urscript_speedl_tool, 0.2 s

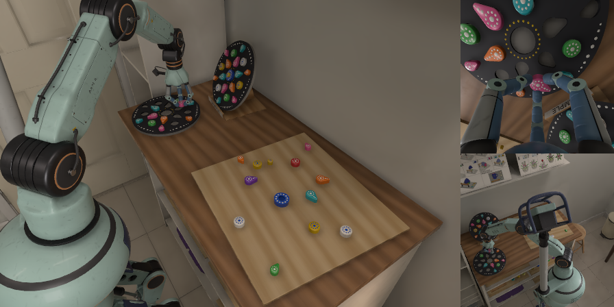R -228 660 1075, 0 100 -1, 79 1 62, 21, tips 0 -17 146, 17 10 146, -16 10 146. Base. Camera 721, -3 66 75, 100 5 0

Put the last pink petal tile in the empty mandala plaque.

speedl(in_tool([0.120, -0.018, 0.033, 0.00, 0.00, 0.43]), a=5)
rq_move(243)
set_thumb([0.000, 0.000, 0.000])
set_index([0.000, 0.000, 0.000])
set_middle([0.000, 0.000, 0.000])
set_base([0.000, 0.000, 0.00])
